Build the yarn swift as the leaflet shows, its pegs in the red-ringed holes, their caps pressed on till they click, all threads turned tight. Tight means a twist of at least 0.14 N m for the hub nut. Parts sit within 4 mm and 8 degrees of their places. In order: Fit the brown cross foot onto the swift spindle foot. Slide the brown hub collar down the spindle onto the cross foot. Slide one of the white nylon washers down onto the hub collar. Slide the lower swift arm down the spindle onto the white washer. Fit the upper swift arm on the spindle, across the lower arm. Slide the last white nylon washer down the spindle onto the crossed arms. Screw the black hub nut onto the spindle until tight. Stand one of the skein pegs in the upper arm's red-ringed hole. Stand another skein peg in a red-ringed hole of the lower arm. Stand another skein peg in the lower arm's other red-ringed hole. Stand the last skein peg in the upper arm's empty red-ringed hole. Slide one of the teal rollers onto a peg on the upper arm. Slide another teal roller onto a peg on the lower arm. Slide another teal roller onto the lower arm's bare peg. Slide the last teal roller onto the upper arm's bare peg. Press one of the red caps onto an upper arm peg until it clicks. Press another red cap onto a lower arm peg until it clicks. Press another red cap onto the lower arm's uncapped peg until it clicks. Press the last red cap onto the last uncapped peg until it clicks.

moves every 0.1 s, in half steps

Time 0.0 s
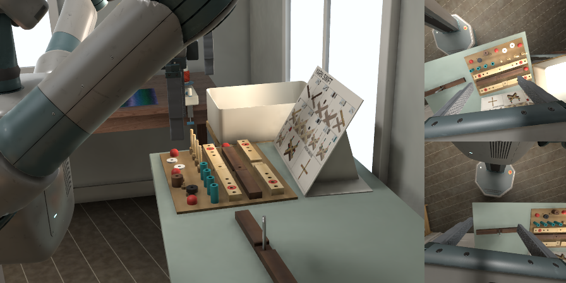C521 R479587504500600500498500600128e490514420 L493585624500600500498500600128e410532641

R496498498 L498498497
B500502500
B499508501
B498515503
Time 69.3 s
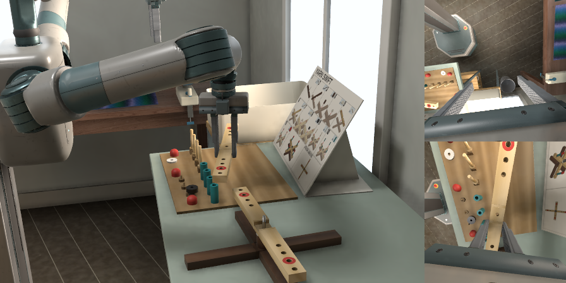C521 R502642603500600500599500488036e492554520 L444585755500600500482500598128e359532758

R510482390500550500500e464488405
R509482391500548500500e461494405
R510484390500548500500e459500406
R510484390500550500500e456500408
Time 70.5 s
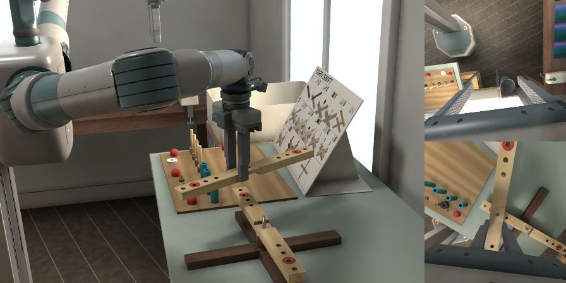C521 R508635548499600500554501416036e468556476 L444585755500600500482500598128e359532758

R510482390499548498500e443514441
R510484393499548498500e442514444
R507492397500546500500e445518449
R507508420500536500500e463524464
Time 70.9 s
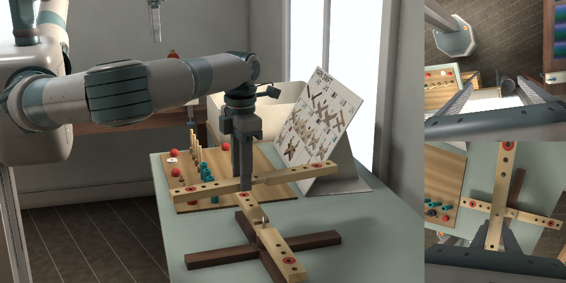C521 R510633533500600500533500405036e458558466 L444585755500600500482500598128e360532758

R504524447e481524479
R500524472e491516489
R500514488
hold
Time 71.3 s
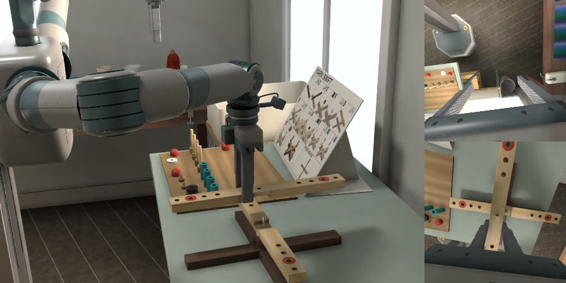C521 R511636526500600500524500403036e455561463 L444585755500600500482500598128e360532758

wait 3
R498498501
R497498502
hold
hold
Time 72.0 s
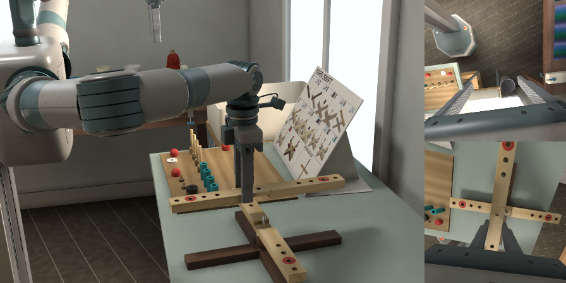C521 R511637526500600500524500403036e455561463 L444585755500600500482500598128e360532758

hold
R502506487
R506514474500502500500
R507520464
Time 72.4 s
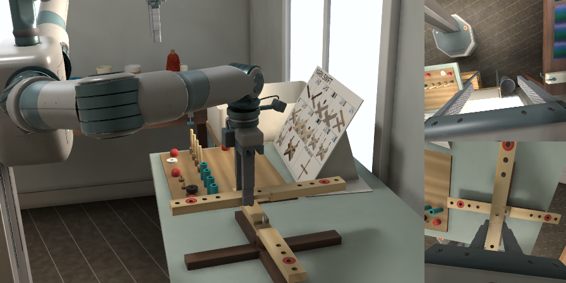C521 R511638525500600500524500403036e454562462 L444585755500600500482500598128e360532758

R507522464
R506522466499502498500
R506520474
R502520480
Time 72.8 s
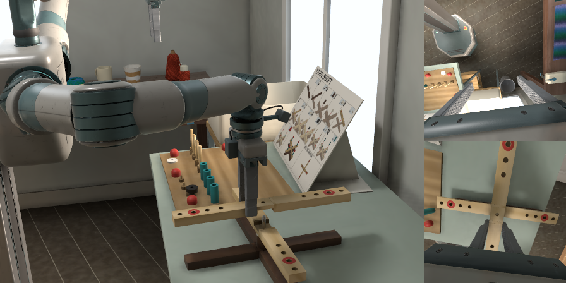C521 R513642519500600500523500403036e452565460 L444585755500600500482500598128e360532758

R502518487
R500516493
R500512496
R497510499
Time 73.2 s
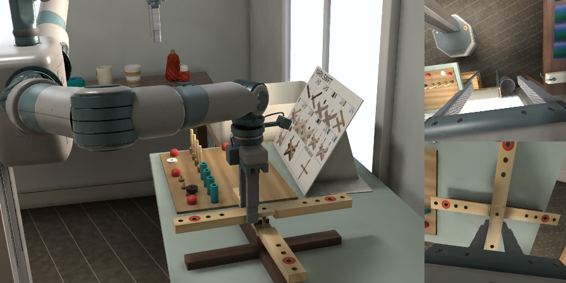C521 R513645518500600499522500403036e452566460 L444585755500600500482500598128e360532758

R497510499
R498510501
R498510501
R498510501
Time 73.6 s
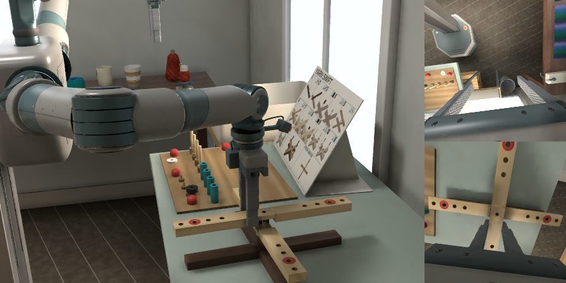C521 R513647518500600500522500403036e452567460 L444585755500600500482500598128e360532758

R497510499
R497512499
R499512498
R499514498
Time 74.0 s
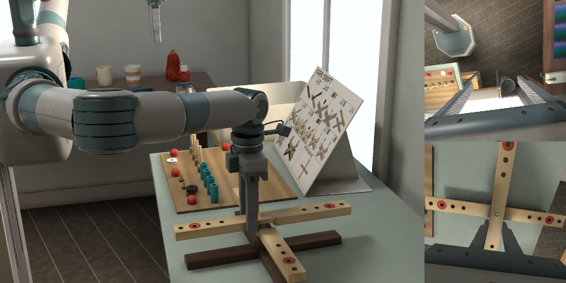C521 R513649518500600499523500403036e453568460 L444585755500600500482500598128e360532758

R500512500
R498508501
hold
hold
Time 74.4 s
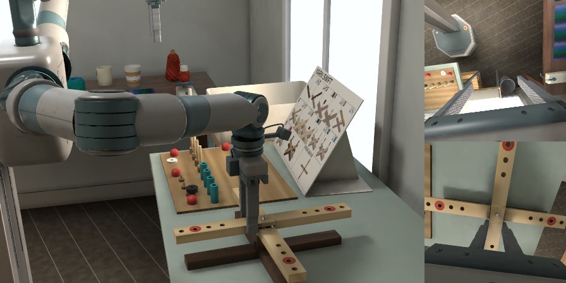C521 R513651518500600499523500403036e453568460 L444585755500600500482500598128e360532758

hold
R497506499
R499512498
R499516498e504500502
R499514498e505496504
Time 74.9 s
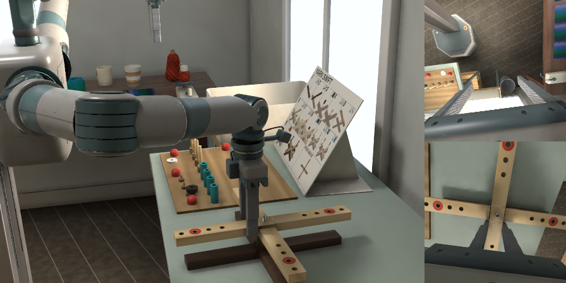C521 R513653518500600500522500403036e453569460 L444585755500600500482500598128e360532758

R498508501e504500502
R498504501e504500502
hold
hold
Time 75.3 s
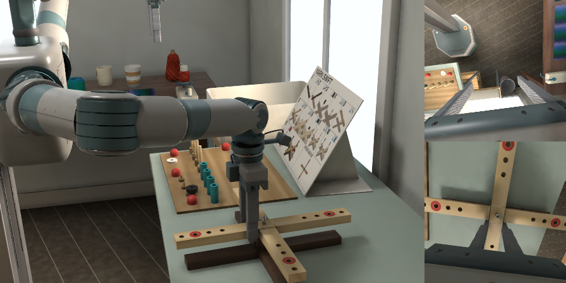C521 R513654518500600500522500403036e453568460 L444585755500600500482500598128e360532758

hold
R499500498500500500513
hold
hold
R497498499
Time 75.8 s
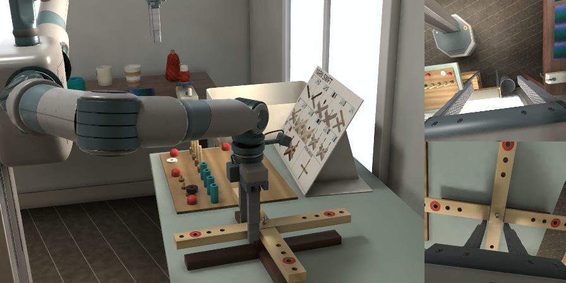C521 R513654518500600500523500403049e453569460 L444585755500600500482500598128e360532758

R497486499
R497464499
R494440513500496500500
R485422534500492500500
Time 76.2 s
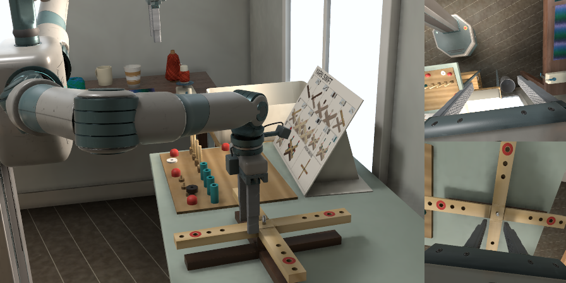C521 R513649519500600500523500403049e453567460 L444585755500600500482500598128e360532758

R474430566500482500500e520462523
R460456599500472500500e537460536
R453486622500462500500
R448504634501458502500
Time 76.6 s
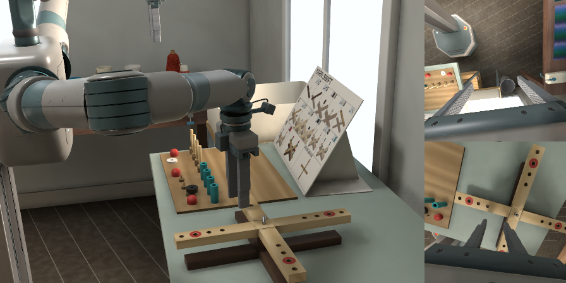C521 R507642534501600499538499408049e457562464 L444585755500600500482500598128e360532758

R445512636501456502500
R446512638501456502500e578476582
R443512637501456502497e579472593
R444512639503456501500e579474604
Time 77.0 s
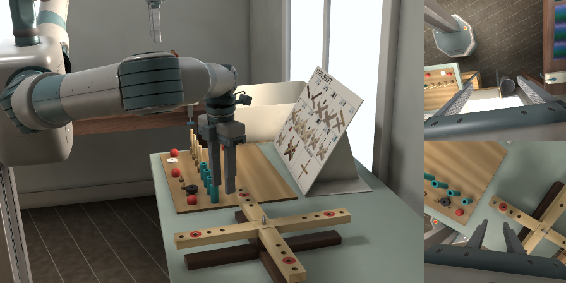C521 R498644557500600499560499420046e470557477 L444585755500600500482500598128e360532758

R444512639503456501500e578478610
R446514638503456501500e576484620
R446514638502456499500
R445514636502456499500
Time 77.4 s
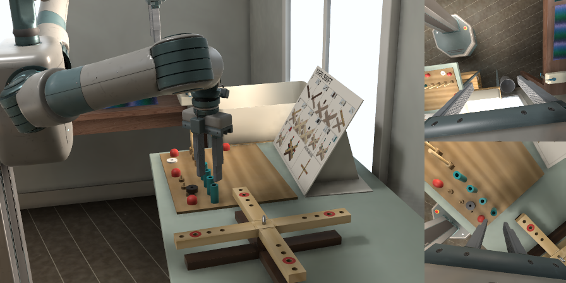C521 R490646579500600499578499437046e482554496 L444585755500600500482500598128e360532758

R445512636503456501500
R446512638501456502500e555498644
R446512638501456502500e547500653
R446512638502456499500e538502654
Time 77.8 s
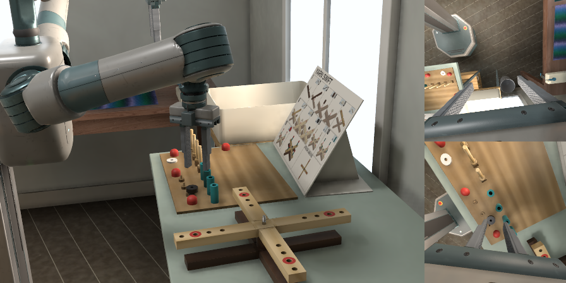C521 R481649602500600499591499458046e492553520 L444586755500600500482500598128e360532758

R445512636503456501500e528508652
R446512635503456501500e520510650
R446512635503456501500
R446512635502456499500
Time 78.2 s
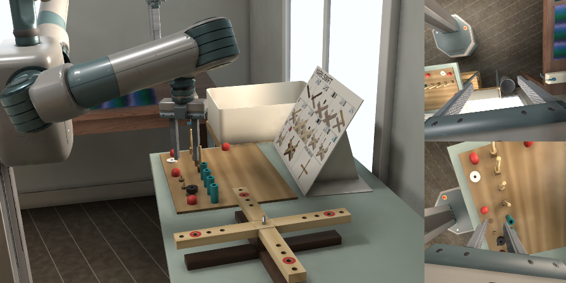C521 R473651624500600499598500482046e495554545 L444585755500600500482500598128e360532758

R446514638502456499500
R446512638502456499500
R446514635503456501500
R449516627503458501500e475528632
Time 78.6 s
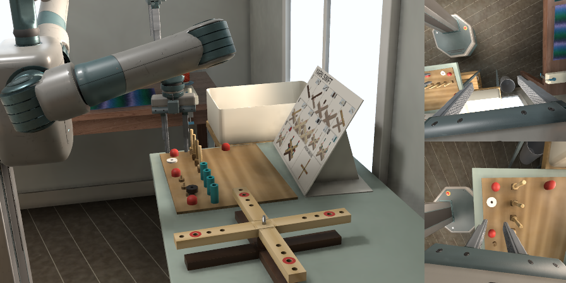C521 R465653646500600499600500506046e494558569 L444586755500600500482500598128e360532758

R458522603503466501500
R470534568502478499500
R483534535
R494524513
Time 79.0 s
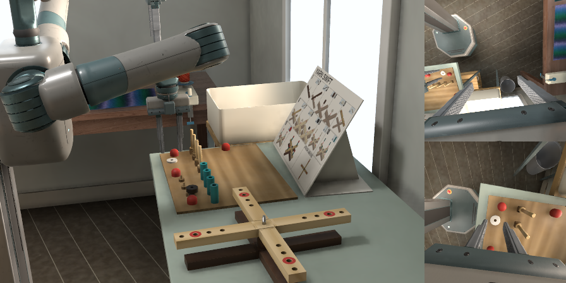C521 R460658658500600499598500519046e491562584 L444586755500600500482500598128e360532758

hold
hold
hold
hold
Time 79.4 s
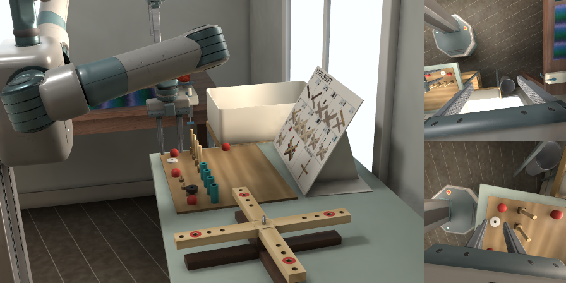C521 R460659658501600500598500519046e491563584 L444585755500600500482500598128e360532758

hold
hold
R500498496
hold
hold
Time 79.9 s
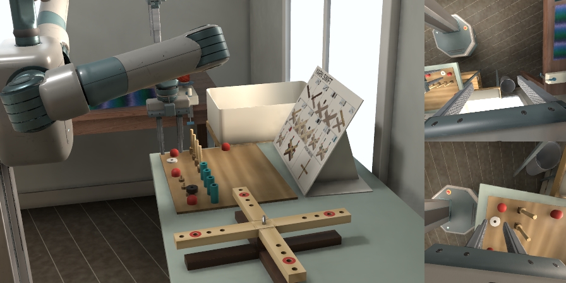C521 R460659658500600500598500519046e491563584 L444585755500600500482500598128e360532758

R498498497
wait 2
R498512497
R497524499
R497534499
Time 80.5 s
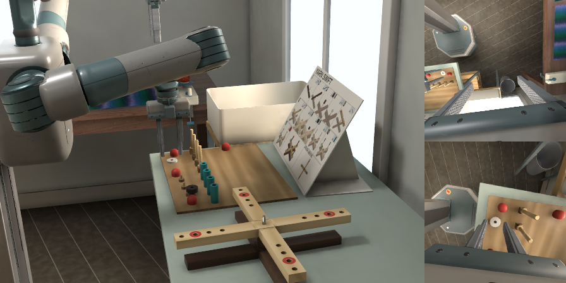C521 R460662658500600500598500519046e491564584 L444585755500600500482500598128e360532758

R497536499
R499528498
R498518497
hold
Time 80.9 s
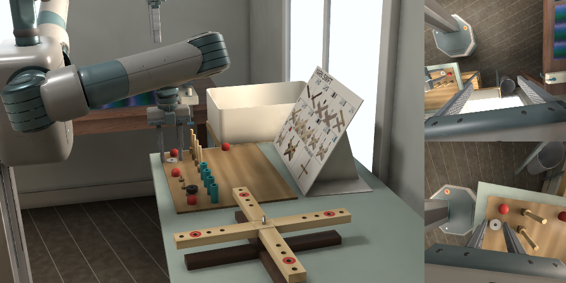C521 R460666658500600500598500519046e491568585 L444585755500600500482500598128e360532758

R499502498
hold
R499498498500500500476
R499498498
hold
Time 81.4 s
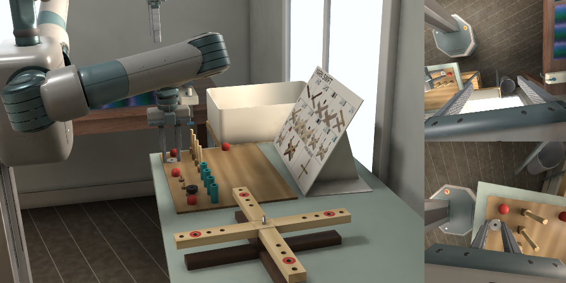C521 R460667658500600500598500519032e491568585 L444585755500600500482500598128e360532758

hold
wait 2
R499478498
R500456493
R508432474
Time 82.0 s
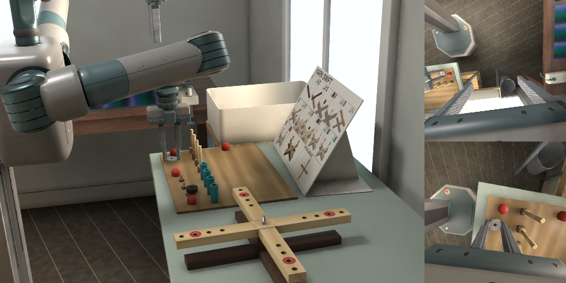C521 R460664658501600500598500519032e491567585 L444586755500600500482500598128e360532758

R519426450
R534436418
R545452393
R549466377e521474372
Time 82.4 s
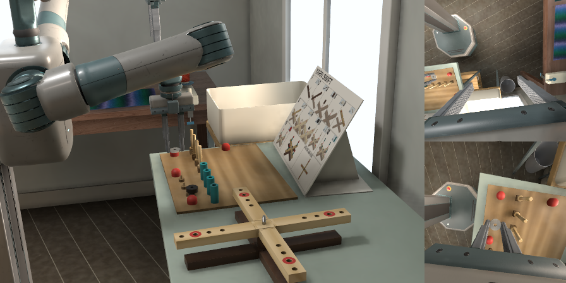C521 R465654647501600500598499519032e494560572 L444585755500600500482500598128e360532758

R552472370e516476364
R554474369e509480361
R554474369e501482358
R554474369e494486358
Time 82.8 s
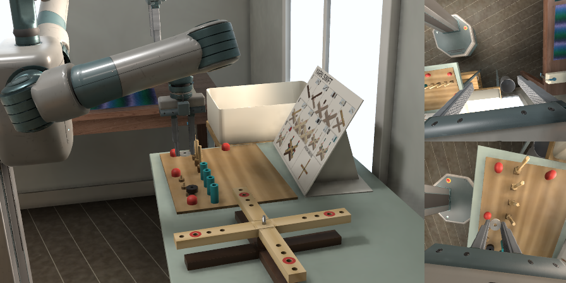C521 R474649627500600500598500519032e496556549 L444585755500600500482500598128e359532758

R554476369e487490357
R554474369e480494357
R554474369e472496359
R553474368e464498362
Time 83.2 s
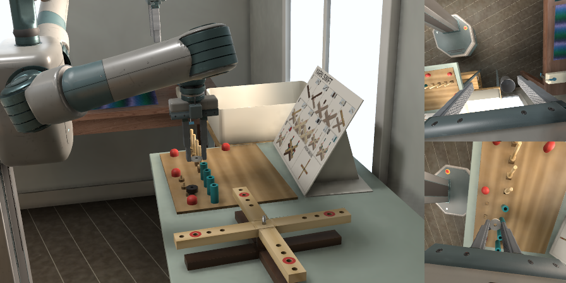C521 R483646606500600500598500519032e493554525 L444585755500600500482500598128e359532758

R554474369e458502363
R554474369e452506369
R554476369e447508376
R554476369e442510381
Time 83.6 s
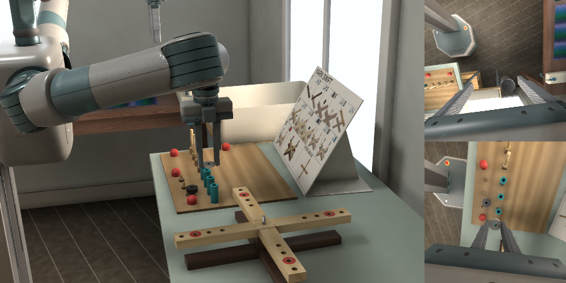C521 R492642585500600500598500519032e486555502 L444585755500600500482500598128e359532758

R554474369e439514387
R554474369e437514395
R554476369e436514405
R554474369
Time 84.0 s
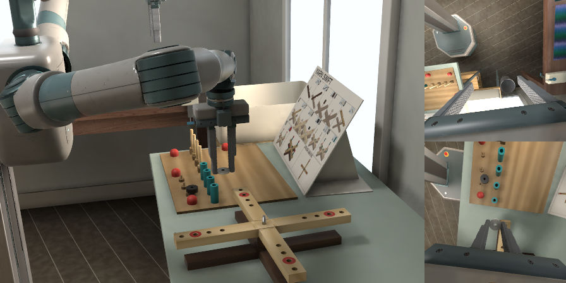C521 R501638564500600500598500519032e475557484 L444585755500600500482500598128e359532758

R554474369
R554474369
R554474369
R554474369e449516448
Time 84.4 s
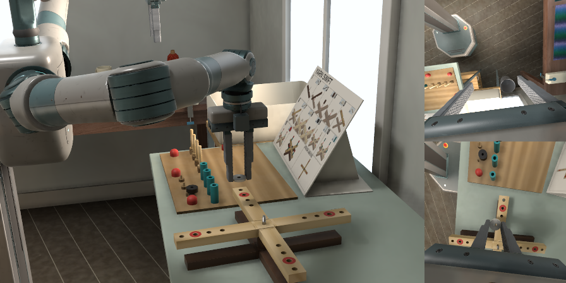C521 R510634544500600500598500519032e465561471 L444585755500600500482500598128e360532758

R554476369e453512455
R551480376e461510465
R546486388
R534504415
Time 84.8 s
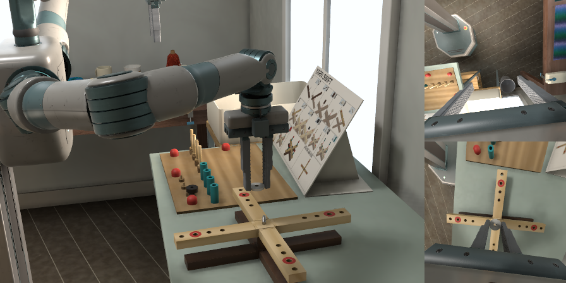C521 R519630524500600500598500519032e457563464 L444585755500600500482500598128e360532758

R520522447
R508524474
hold
R501504497
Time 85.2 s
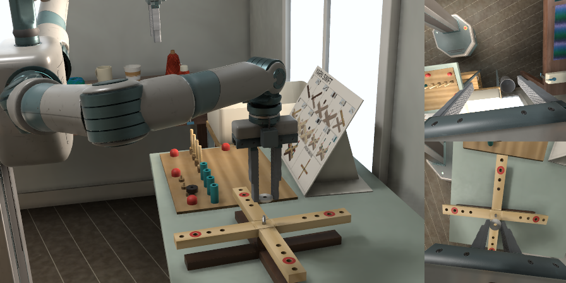C521 R522633517500600500598500519032e456565463 L444585755500600500482500598128e360532758

hold
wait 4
R497498502
hold
hold
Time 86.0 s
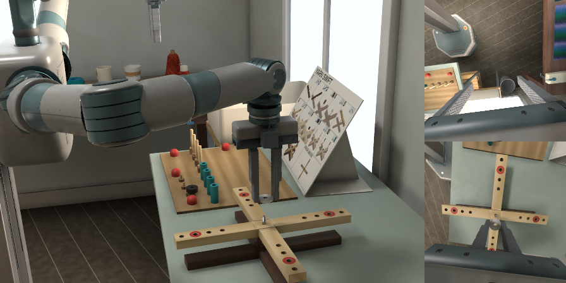C521 R522634517500600500598500519032e456565463 L444585755500600500482500598128e360532758

hold
hold
R499512505
R497524511
R495534512
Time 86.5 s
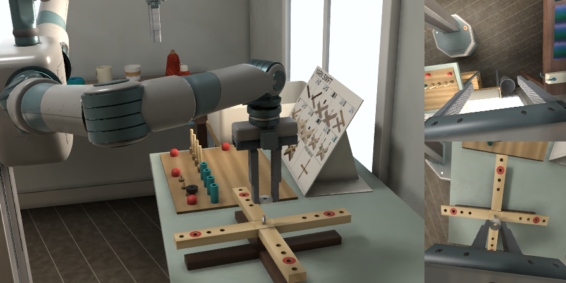C521 R522635518500600500598500519032e457566463 L444585755500600500482500598128e360532758

R495534512
R496532509
R497530506
R497524502
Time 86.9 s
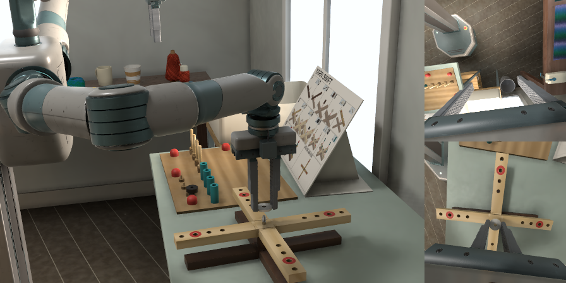C521 R521641520500600500598500519032e458567463 L444585755500600500482500598128e360532758

R498520501
R497516499
R497514499
R497514499
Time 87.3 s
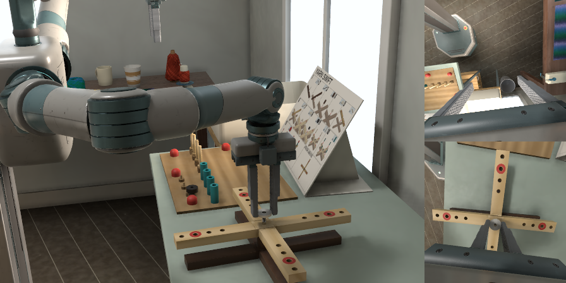C521 R521644520500600500598500519032e458569463 L444585755500600500482500598128e360532758

R497514499
R497516499
R500518500e504502502
R500520500e504500502
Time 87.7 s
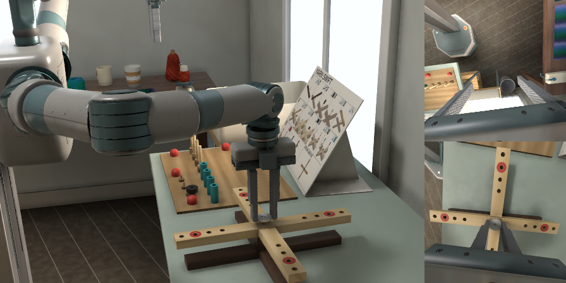C521 R521647520500600500598500519032e458570463 L444585755500600500482500598128e360532758

R499520498
R497514499
R497508499
hold
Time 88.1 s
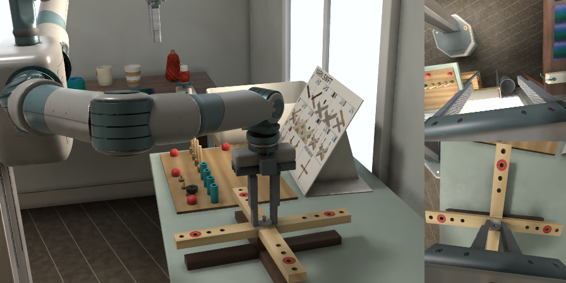C521 R521650520500600500598500519032e458570463 L444585755500600500482500598128e360532758

hold
hold
R497498499500500500515
hold
hold
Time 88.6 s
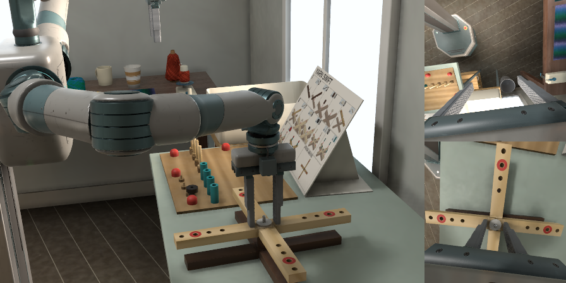C521 R521650520500600500598500519047e458570463 L444585755500600500482500598128e360532758

hold
R498488501
R497468506
R486454527
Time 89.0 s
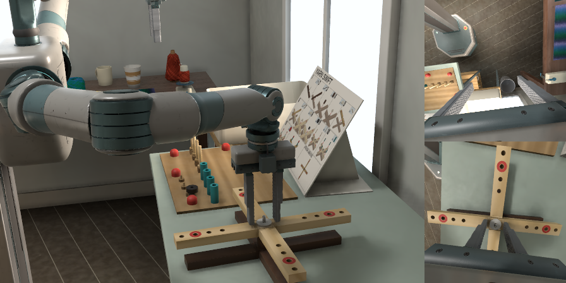C521 R521647520500600500598500519047e458569463 L444585755500600500482500598128e360532758

R469456557
R449468587
R437486611500498500500e533474534
R431498621
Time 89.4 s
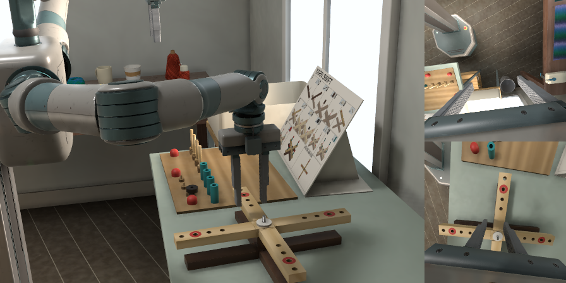C521 R513643534501600499598499519047e461566466 L444585755500600500482500598128e360532758

R429504624
R427506625
R428506627e563476572
R428506627501498502494
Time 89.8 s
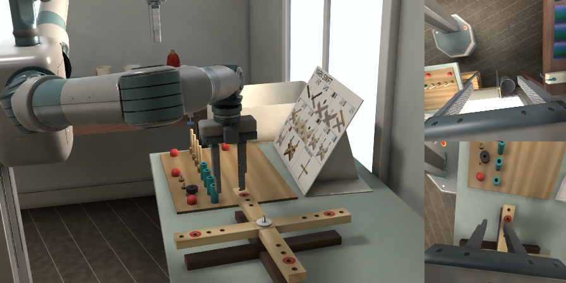C521 R502644555501600499598499520047e470563476 L444585755500600500482500598128e360532758

R428506627
R428506627
R429506624e566480605
R429506624503498501500e563480616
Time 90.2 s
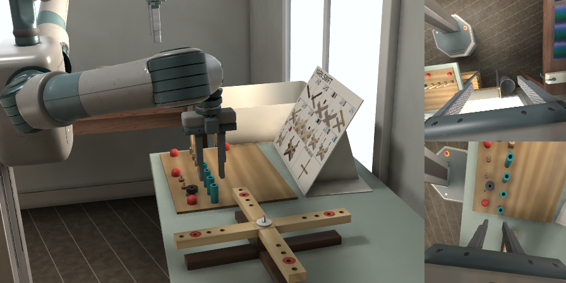C521 R491645575500600499598500520041e481559491 L444585755500600500482500598128e360532758

R427506625e560480623
R432516618e555492623
R440536604
R455552577
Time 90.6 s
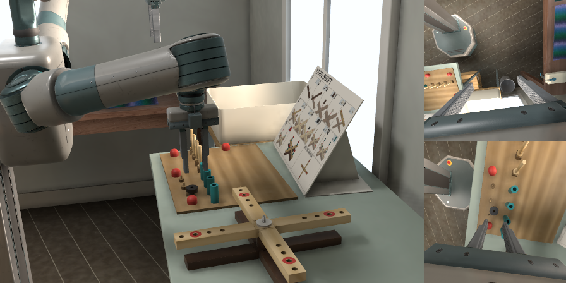C521 R482648592500600499598500521041e490557512 L444586755500600500482500598128e360532758

R471558547
R484548521
R492530507
hold
